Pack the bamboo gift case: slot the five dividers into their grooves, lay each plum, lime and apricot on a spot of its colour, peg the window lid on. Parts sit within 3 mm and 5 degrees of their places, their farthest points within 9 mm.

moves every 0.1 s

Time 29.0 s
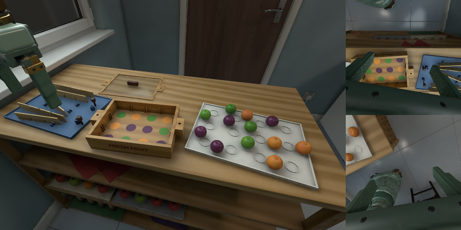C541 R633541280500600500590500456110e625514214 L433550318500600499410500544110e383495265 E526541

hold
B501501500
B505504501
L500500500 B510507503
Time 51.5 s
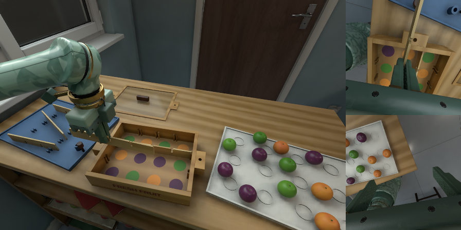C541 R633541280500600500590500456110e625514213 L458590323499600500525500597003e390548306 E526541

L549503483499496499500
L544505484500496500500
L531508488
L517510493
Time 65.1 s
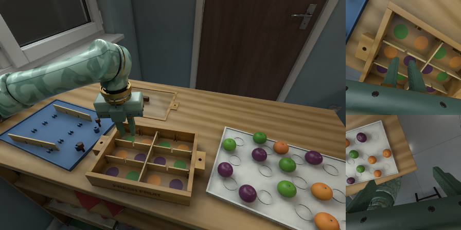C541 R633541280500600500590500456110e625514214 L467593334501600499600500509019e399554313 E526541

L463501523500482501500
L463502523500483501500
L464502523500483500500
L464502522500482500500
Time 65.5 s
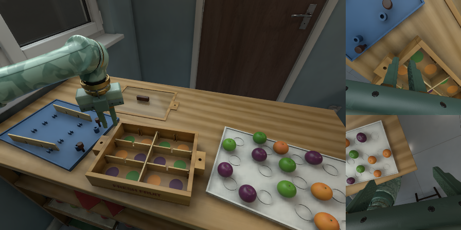C541 R633541280500600500590501456110e625514214 L451594344500600499594500535019e390551306 E526541

L464501523501482500500
L464501523501483500500
L464501523500483501500
L464502522500482501500
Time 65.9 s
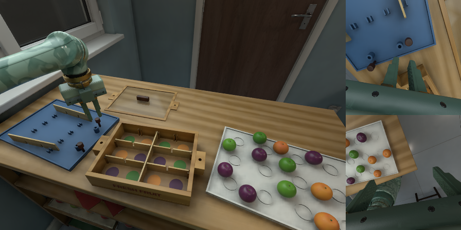C541 R633541280500600500590500456110e625514214 L435595354500600499581501558019e386548302 E526541

L464502522501482500500
L463502523501482500500
L464501523500483500500
L465501522500483501500
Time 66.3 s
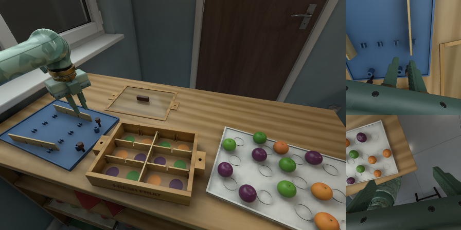C541 R633541280500600500590500456110e625514214 L419596365501600499562501578019e385548301 E526541

L470501519501482501500
L475502516501483501500
L478504514501486500500
L479506514500490500500
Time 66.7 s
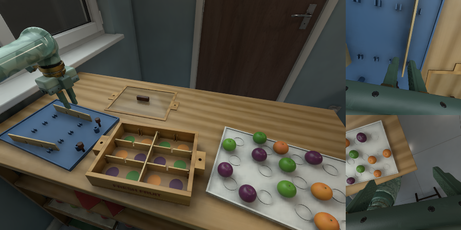C541 R633541280500600500590500456110e625514214 L407598372500600499541501591019e387549303 E526541

L483509511500495500500
L490510507
L495507503501500501500
hold
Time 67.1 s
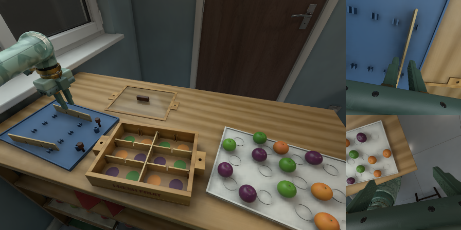C541 R633541280500600500590500456110e625514214 L402601376500600499537501593019e389550305 E526541

hold
hold
L500503500
L500508500
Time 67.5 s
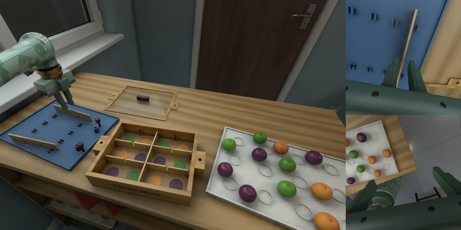C541 R633541280500600500590500456110e625514214 L402602376500600500537500593019e388551305 E526541

L500512499
L500514499
L500512499
L500510500
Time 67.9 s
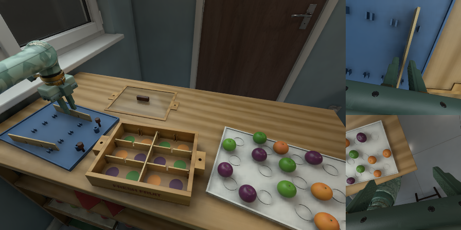C541 R633541280500600500590500456110e625514214 L402608376500600499537501593019e389552305 E526541

L500505500
hold
hold
L499499499500500500481
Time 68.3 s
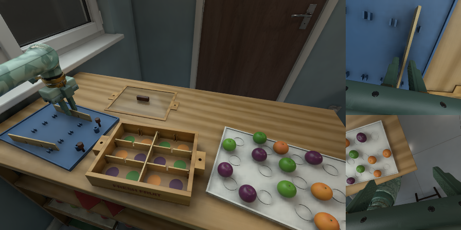C541 R633541280500600500590500456110e625514214 L402609376500600500537500593019e389553305 E526541

hold
hold
hold
hold
hold
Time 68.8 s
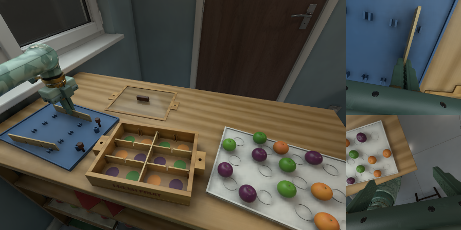C541 R633541280500600500590500456110e625514214 L401609376500600499537501593003e389553305 E526541

L500491500
L500481500
L501466499
L504456496
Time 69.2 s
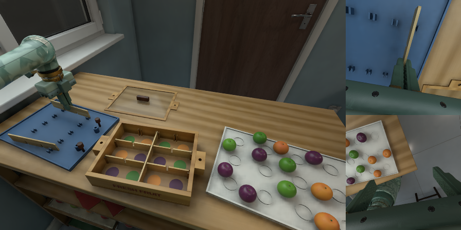C541 R633541280500600500590500456110e625514213 L402601376500600500537500593003e388550305 E526541

L511460491500503500500
L517471487500508500500
L519485485500513500500
L521494484499516500500
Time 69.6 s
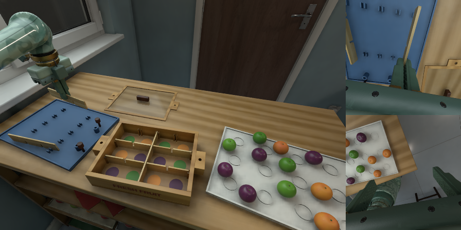C541 R633541281500600500590500456110e625514214 L408588371499600500547500588003e386547303 E526541

L525499481499518500500
L528501478499518499500
L530501477500518499500
L530501477500518499500
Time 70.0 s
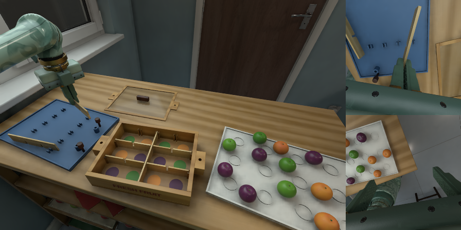C541 R633541280500600500590500456110e625514214 L420588362500600500569500572003e384546300 E526541

L530502478499518500500
L530501478499518500500
L531501477499518500500
L531501477500518499500
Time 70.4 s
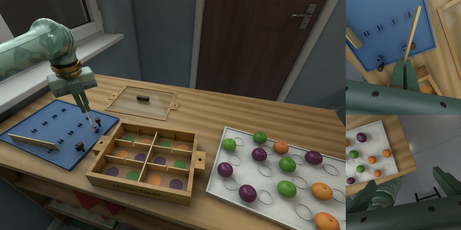C541 R633541280500600500590500456110e625514214 L433589353499600500586501551003e384546301 E526541

L530501477500519499500
L530501478499518500500
L530501478499518500500
L530501478500518500500
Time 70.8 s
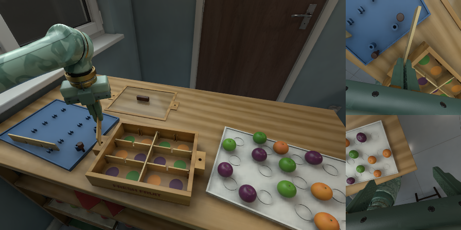C541 R633541280500600500590500456110e625514214 L446589343500600499597501525003e387549304 E526541

L530501477500518500500
L529501478500518499500
L525501481499518499500
L522501484499517500500
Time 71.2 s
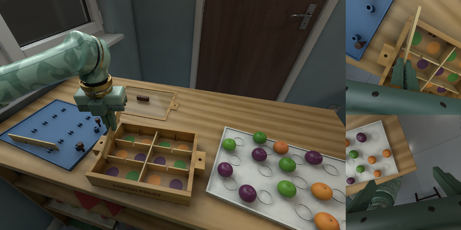C541 R633541280500600500590500456110e625514214 L458590333500600499600500498003e393552309 E526541

L521502485500515500500
L520504485500513500500
L516508487500507500500
L511511491
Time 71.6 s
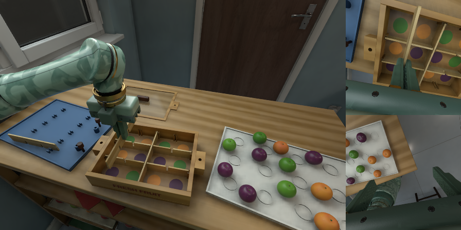C541 R633541280500600500590500456110e625514214 L467592327499600499598500480003e398555313 E526541

L505508495500500499500
hold
L500499500
hold
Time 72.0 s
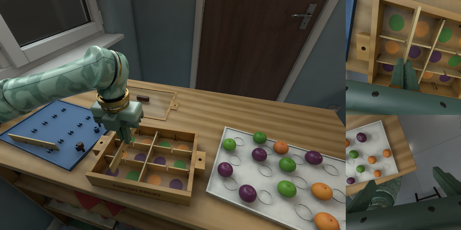C541 R633541280500600500590500456110e625514214 L468594326500600499598500480003e399556313 E526541

L500500500
L499502499
L499504499
L499507500500500501500
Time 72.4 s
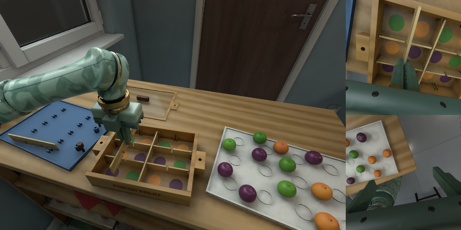C541 R633541280500600500590500456110e625514214 L468595326500600499598500480003e399557313 E526541

L500510500
L500512499
L500512499
L500513500
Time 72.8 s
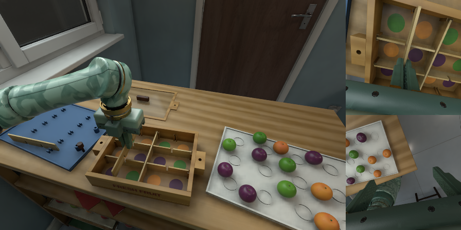C541 R633541280500600500590500456110e625514214 L468600326499600499598500480003e399560312 E526541

L500515500
L500517500
L499516499
L499509499
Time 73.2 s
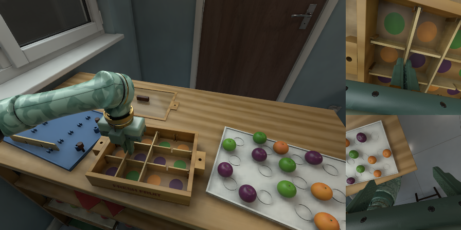C541 R633541280500600500590500456110e625514214 L468607326499600499598500479003e399563311 E526541

hold
L500500500
hold
L500500500500500500513
hold
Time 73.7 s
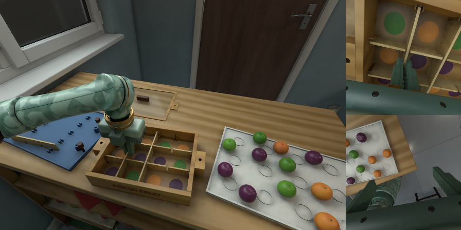C541 R633541280500600500590500456110e625514214 L468608326499600499598500479016e399564311 E526541

hold
hold
hold
hold
L500491500
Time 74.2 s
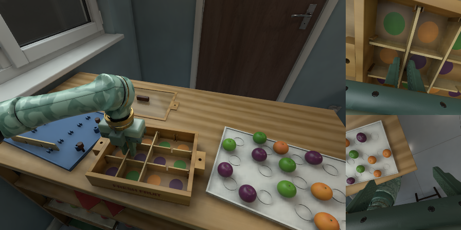C541 R633541280500600500590500456110e625514214 L468608326499600499598500479016e399564311 E526541

L500481500
L500466499
L498456499500500500503
L491459501500497500500
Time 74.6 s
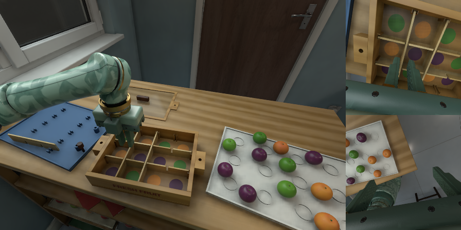C541 R633541280500600500590500456110e625514214 L468595326499600499598500480019e399556313 E526541

L484468502500493500500
L477482503500488500500
L473493503500485500500
L470498503499483500500
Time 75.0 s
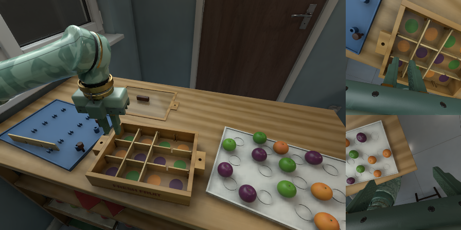C541 R633541280500600500590500456110e625514214 L459586328500600500600500496019e392549308 E526541

L468499504500482500500
L467499505500482501500
L467499504500482501500
L467499504500482500500
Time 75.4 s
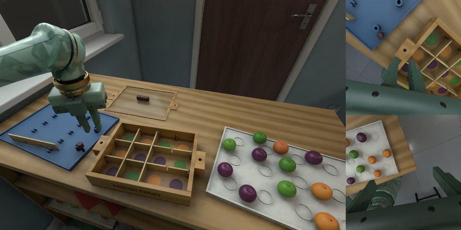C541 R633541280500600500590501456110e625514214 L445586330499600499597501523019e382543298 E526541

L466499504500482500500
L466499504500482500500
L467499505500483500500
L467499504500483500500
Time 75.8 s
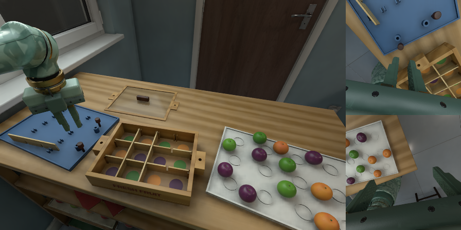C541 R633541280500600500590501456110e625514214 L430585332500600499587501549019e375536286 E526541

L467499504500482500500
L467499504500482500500e493491480
L466499504500482500500e495494483
L466499504500482501500
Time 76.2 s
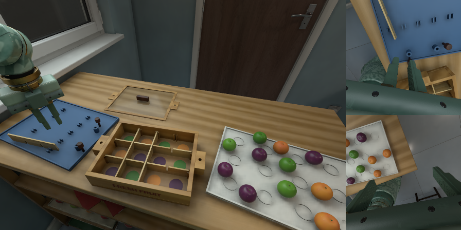C541 R633541280500600500590500456110e625514214 L416585334500600499571501570019e371532277 E526541

L467499504501482501500
L467499504500483500500
L468499505500483500500
L471500504500482500500
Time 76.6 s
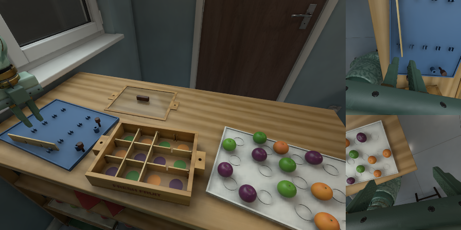C541 R633541280500600500590500456110e625514214 L401585336500600499550501587019e370529271 E526541

L474501503500482500500
L478504503500484501500
L481509503501486501500
L482523502501491500500
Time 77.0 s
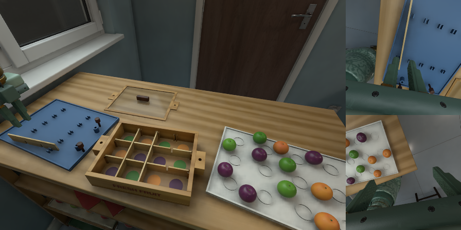C541 R633541280500600500590500456110e625514214 L391587338500600499527501596019e370527269 E526541

L483535502e498510499
L489533501
L496523500
L500511499
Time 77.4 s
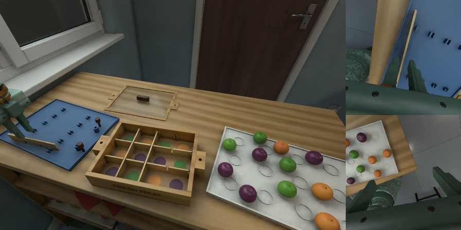C541 R633541280500600500590500456110e625514213 L386600338501600499524501597019e370530269 E526541

hold
hold
L500499500
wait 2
L500504500
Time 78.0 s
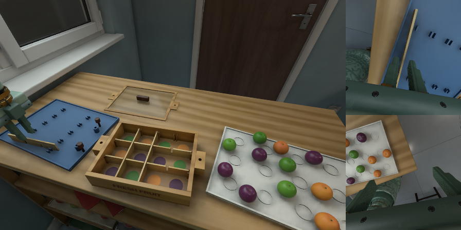C541 R633541280500600500590500456110e625514214 L386601338500600499524500597019e370530269 E526541

L500508500
L500512500
L500514499
L500513499
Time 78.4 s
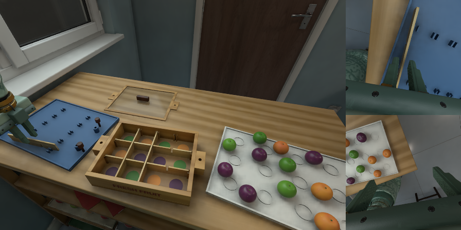C541 R633541280500600500590500456110e625514214 L387606338500600499524501597019e370531271 E526541

L500510499
hold
L500501500
hold
hold
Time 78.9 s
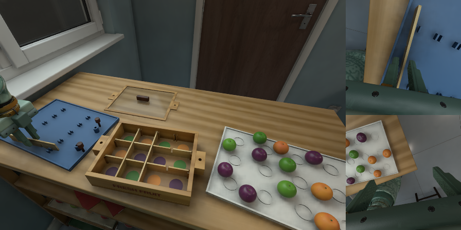C541 R633541280500600500590500456110e625514214 L387609338500600500524500597019e370532271 E526541

L499499499500500500481
hold
hold
L500500500
